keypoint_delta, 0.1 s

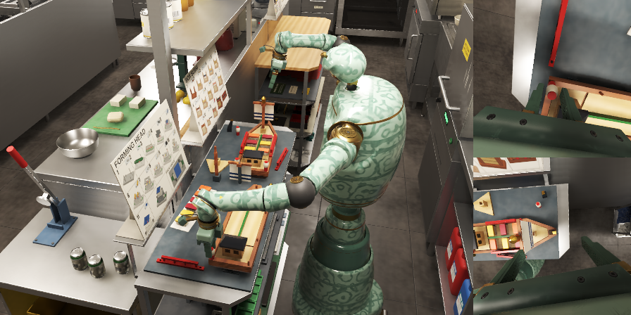R 151 903 1969, -26 97 2, 8 0 100, 110. L -109 1093 1042, 0 100 0, 26 0 97, 33. Base. Camera 2081, -1 57 82, 100 2 0

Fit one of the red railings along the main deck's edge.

R500500500 L498474502493501501494501501 B500500500
